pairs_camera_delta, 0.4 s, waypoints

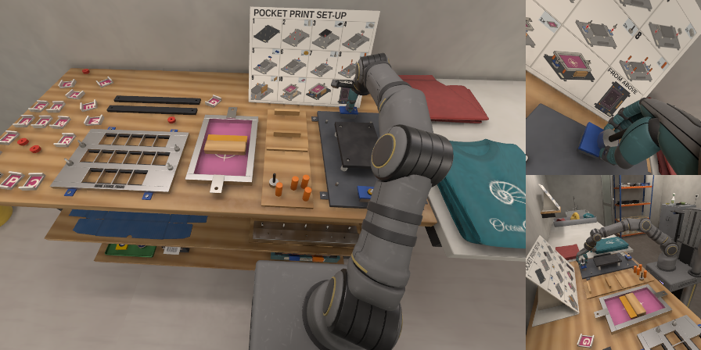R 297 -236 769, 0 58 81, 38 -75 54, 17, tips 8 24 104, 19 53 105, 4 54 105. Base. Head 3 54. Camera 543, 0 -58 -81

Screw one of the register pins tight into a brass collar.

position x=+0 y=+0 z=-1 rotation rx=+0.0 ry=+3.8 rz=+5.1 grip=-15 thumb thumb_x=+16 thumb_y=+28 thumb_z=-12 index index_x=-2 index_y=-15 index_z=-6 middle middle_x=-1 middle_y=-11 middle_z=-5 | base forward=+0 left=+0 turn_left=+0.0
